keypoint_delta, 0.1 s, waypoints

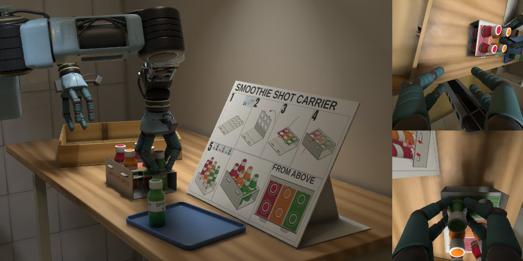R -102 402 1504, -2 100 0, -87 -1 -50, 20, tips 19 -18 130, 19 18 130, -19 18 131, -19 -19 130. L -323 326 1690, 24 88 -41, 45 -47 -76, 47, tips 19 31 131, 19 -32 131, -19 -31 132, -19 31 131. Base. Camera 471, -1 21 98, 100 3 0

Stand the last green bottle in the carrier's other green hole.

R499491501506500501498500496t500499500i500501500m500502500r500500500 L500500499500500501500500501t500500500i500500500m500499500r500500500 B500500500
